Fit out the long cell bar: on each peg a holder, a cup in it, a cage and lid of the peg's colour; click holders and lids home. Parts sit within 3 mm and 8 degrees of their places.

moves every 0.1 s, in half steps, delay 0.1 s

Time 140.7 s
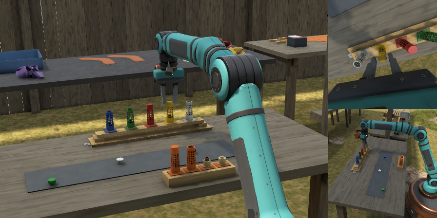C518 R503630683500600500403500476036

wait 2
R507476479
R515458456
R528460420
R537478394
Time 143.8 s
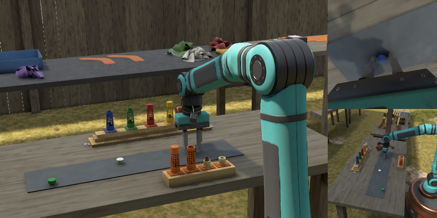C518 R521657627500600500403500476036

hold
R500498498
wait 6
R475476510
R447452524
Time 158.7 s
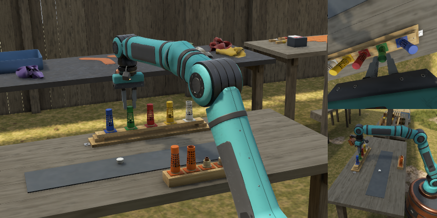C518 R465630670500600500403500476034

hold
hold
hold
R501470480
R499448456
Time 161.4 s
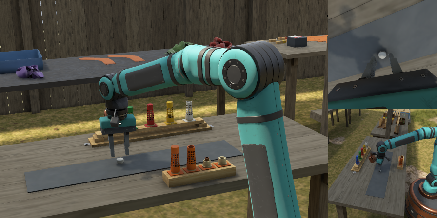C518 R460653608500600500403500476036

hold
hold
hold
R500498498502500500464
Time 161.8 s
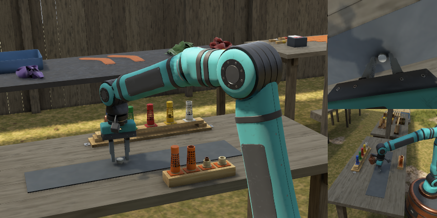C518 R460657608500600500403500476036

hold
hold
R502498499
hold
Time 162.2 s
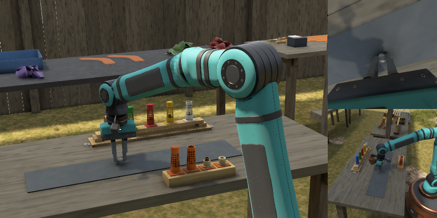C518 R460657608500600500403500476021

hold
R519478521
R538458547
R558440574
R572436592
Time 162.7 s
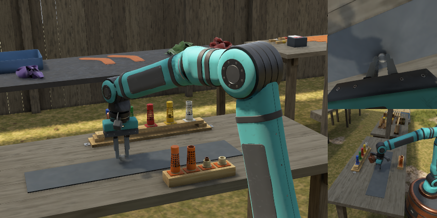C518 R463654612500600500403500476021

R581438603
R586442608
R588444611
R588446611
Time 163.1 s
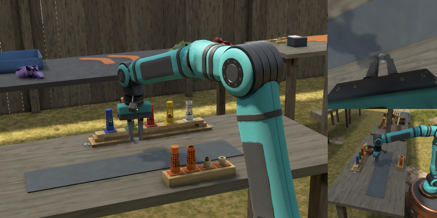C518 R475645627500600500403500476021

R588448611
R587450613
R589452613
R589454613
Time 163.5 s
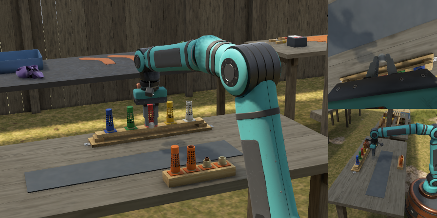C518 R488637645500600500403500476021

R591456614
R591456614
R591458614
R589460615
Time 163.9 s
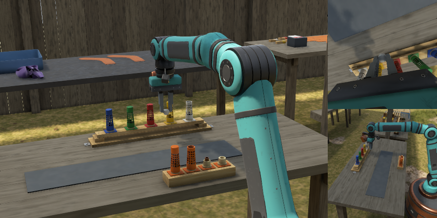C518 R501631662500600500403500476021

R589464615
R589470613
R583480605
R570490590
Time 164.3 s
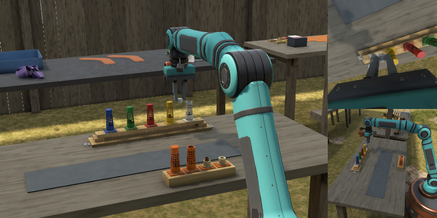C518 R514625680500600500403500476021

R549498560
hold
R512498511
hold
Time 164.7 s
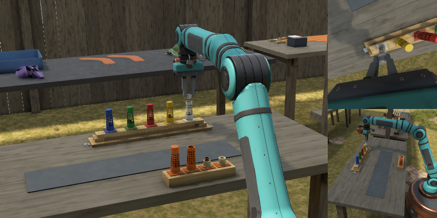C518 R522625690500600500403500475021

hold
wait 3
R499498498
R497498497
hold
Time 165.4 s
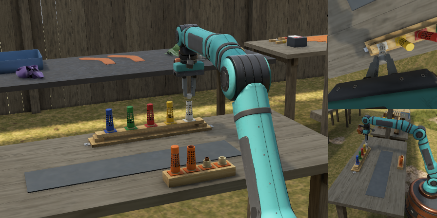C518 R522625690500600500403500476021

hold
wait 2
R500506500
R500516500
R500526500
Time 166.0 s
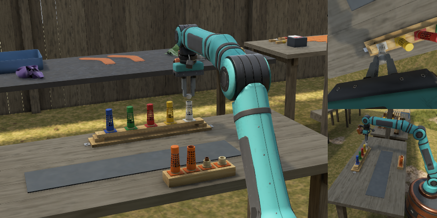C518 R522625690500600500403500476021

R500532498
R501536496
R501536496
R500530498
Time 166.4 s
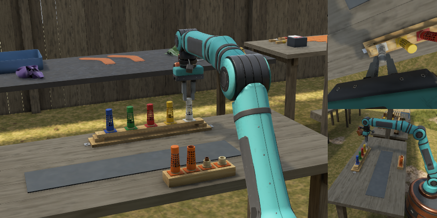C518 R522630690500600500403500476021

hold
hold
hold
R500512500
R500500500
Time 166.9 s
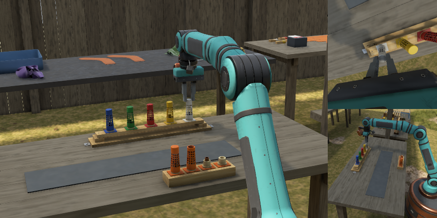C518 R522630690500600501403500476021

R500496500
hold
hold
hold
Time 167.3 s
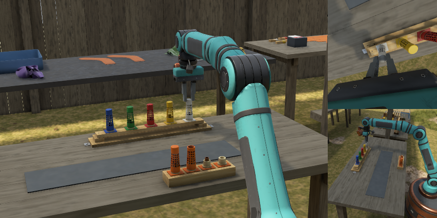C518 R522630690500600500403500476021

R500496498500500500515
hold
hold
hold
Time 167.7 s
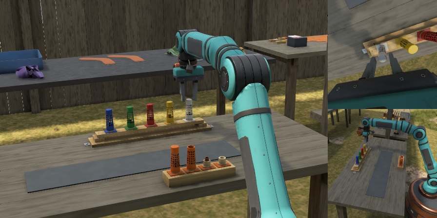C518 R522630690500600500403500476036

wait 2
R500464498
R497428497
R482394491
R463380482
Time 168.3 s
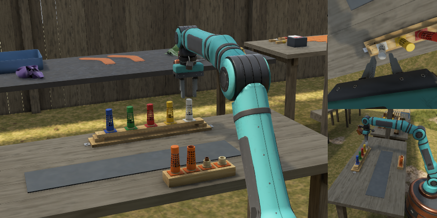C518 R522625690500600500403500476036

R440382475
R427392471
R440422477
hold
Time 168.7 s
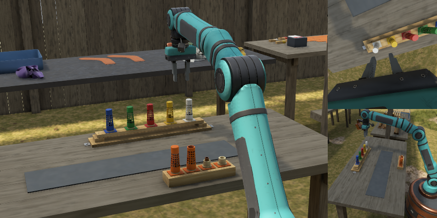C518 R513607687500600500403500476036

hold
R497494497500500502500
hold
hold
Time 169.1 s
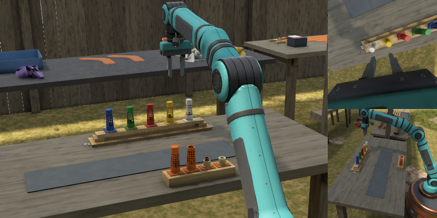C518 R510604686500600500403500476036

hold
hold
hold
hold
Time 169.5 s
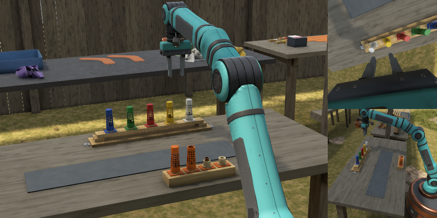C518 R510604686500600500403500475036

hold
hold
hold
hold
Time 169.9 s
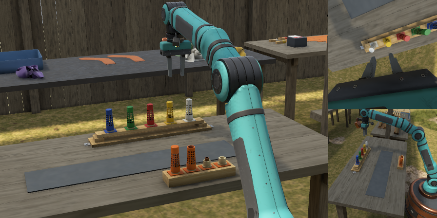C518 R510604686500600500403500475036

done
